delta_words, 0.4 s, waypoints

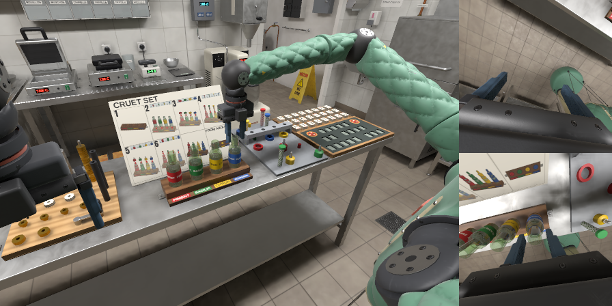R 20 394 713, 0 100 1, 89 0 46, 41. L -235 259 191, 0 100 0, 77 0 64, 110. Base. Camera 1402, 0 54 84, 100 0 0

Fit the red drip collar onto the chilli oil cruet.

R right 23 up 35 away 35 tipaway 0 open 14 L right 0 tipaway 0 B500500500
